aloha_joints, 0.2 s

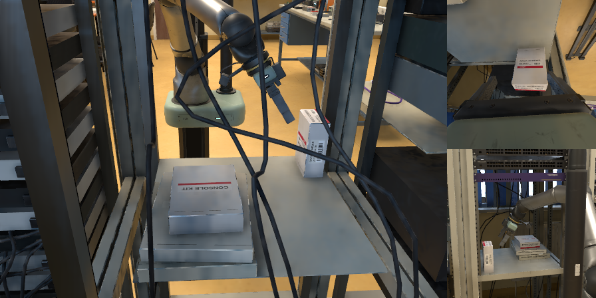R joints 14 41 45 78 -1 49 -70, 653 250 165, 16 52 -84, -99 8 -15, 110. Torso joints 341. Base. Camera 1481 53 468, -90 5 -43, 5 100 1
[0.249, 0.718, 0.786, 1.369, -0.024, 0.857, -1.214, 1.00, 0.341, 0.000, 0.000, 0.000]

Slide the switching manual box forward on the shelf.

[0.163, 0.597, 0.666, 1.432, -0.137, 0.746, -1.085, 1.00, 0.341, 0.000, 0.000, 0.000]
